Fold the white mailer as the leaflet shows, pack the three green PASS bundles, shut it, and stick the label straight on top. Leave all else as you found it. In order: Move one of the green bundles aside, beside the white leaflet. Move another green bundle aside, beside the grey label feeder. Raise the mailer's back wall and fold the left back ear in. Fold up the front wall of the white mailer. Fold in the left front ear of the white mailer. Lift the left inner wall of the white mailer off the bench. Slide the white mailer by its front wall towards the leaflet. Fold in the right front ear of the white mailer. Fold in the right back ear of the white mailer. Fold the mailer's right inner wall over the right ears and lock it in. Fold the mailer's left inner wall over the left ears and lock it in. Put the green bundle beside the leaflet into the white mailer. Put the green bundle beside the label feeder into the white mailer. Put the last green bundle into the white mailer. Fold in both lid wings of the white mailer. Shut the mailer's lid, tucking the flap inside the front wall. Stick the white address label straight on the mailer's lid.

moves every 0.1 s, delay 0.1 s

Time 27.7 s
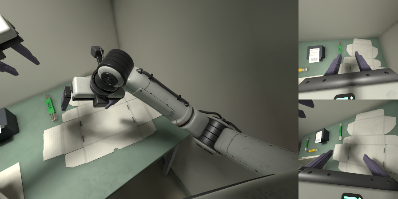C550 R457602333447580529584546528128e550589288 L418571355487584552586484548056e382547270 E494550

E563499
hold
hold
hold
hold
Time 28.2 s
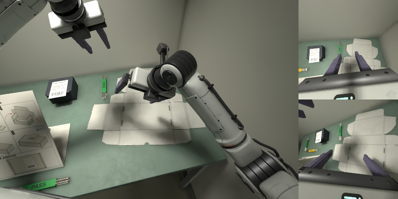C550 R487602341457580543589546504128e564589271 L455571373502584554596484522056e397547301 E510550

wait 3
L500499501
L501495505502501500500
L504489512505501500500e506505503
L505482519507501499500e512508506
L505478524508502499500e515510507
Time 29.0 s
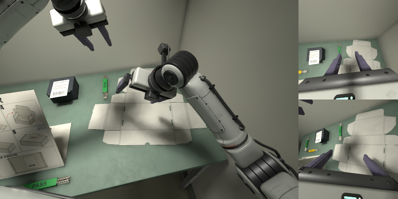C550 R487602341457580543589546503128e564589271 L456569376503582557596483521056e398548302 E510550

L504474528510502499500e516510507
L501472530511501499500e521513508
L497472532511499499500e524515508
L491477533510498500500e527518507
L484484532509497500500e529520505
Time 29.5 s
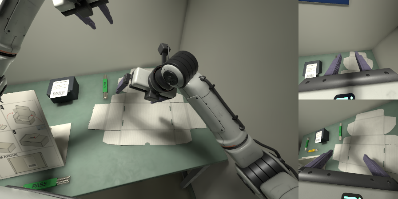C550 R487602341457580543589546503128e564589271 L457553393505570571596477515056e412556307 E510550

L477496530506495501500e531522503
L471510526502493502500e533523501
L468527521498493503500e535524499
L468543514494493503500e535524496
L470559506489494504500e535523493
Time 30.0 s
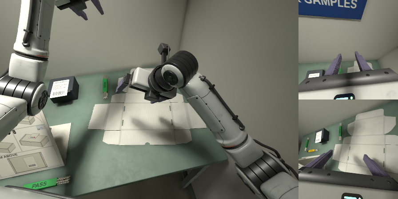C550 R487602341457580543589546503128e564589271 L442559407497568573595479523056e430568307 E510550

L475571497486496505500e535522491
L483575490485498505500e534519490
L491570487485501504500e532514490
L499563486487503502500e530510492
L505557484488503502500e527508492
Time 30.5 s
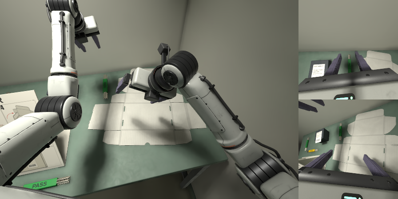C550 R487602341457580543589546503128e564590271 L433597404491584553595493529056e448577302 E510550

L508552483489504502500e523506492
L510545482490505501500e519504493
L511538483491504501500e516503494
L509529486493503501500e512502496
L507519491495503500500e508501497
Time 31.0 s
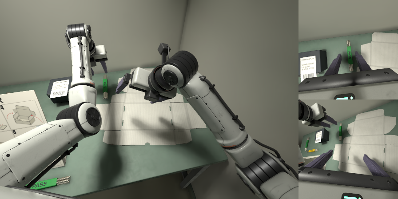C550 R487602341457580543589546503128e564589271 L437621395492592537597499522056e457579299 E510550

L504509496e504500499
L501502499
hold
hold
hold
L499514503
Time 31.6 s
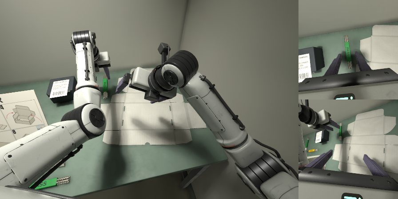C550 R487602341457580543589546503128e564589271 L439626392493594534598500520056e459579298 E510550

L498527505
L497532506
L498528507
L498524506
L499519506
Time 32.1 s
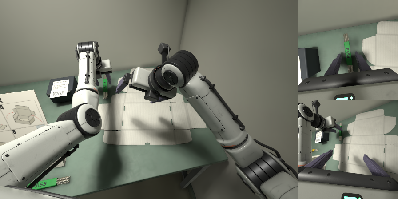C550 R487602341457580543589546503128e564589271 L438638395493594533598500520056e456580299 E510550

L500511504
hold
hold
L500500500500500500460
L500500500500500500460
L500499500500500500460
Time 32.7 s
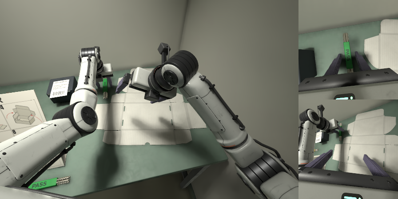C550 R487602341457580543589546503128e564589271 L438644397493594534598500520056e453580300 E510550

hold
L500500500
hold
hold
L500500500500500500460
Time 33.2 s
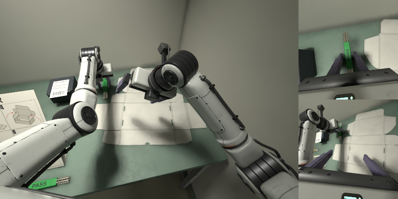C550 R487602341457580543589546503128e564589271 L438644397493594534598500520025e453580300 E510550

L500500500500500500476
hold
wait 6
L497492500
L492485500
L480485501501501500500
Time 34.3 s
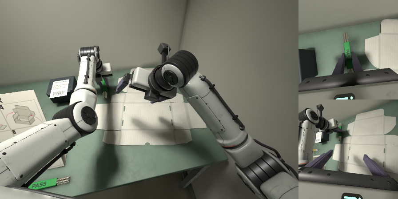C550 R487602341457580543589546503128e564589271 L437642396493594533598500520025e453580299 E510550

L469492500500502500500
L463497500
L464499501500501500500
L470501500501501501500
L478504500
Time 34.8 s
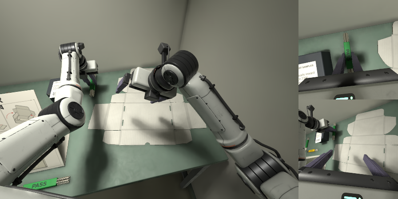C550 R487602341457580543589546503128e564589271 L420640397494594533598500517025e445578302 E510550

L488508500
L496510500500500500500
L500506500
L501502499500500500510
L501500500500500500504
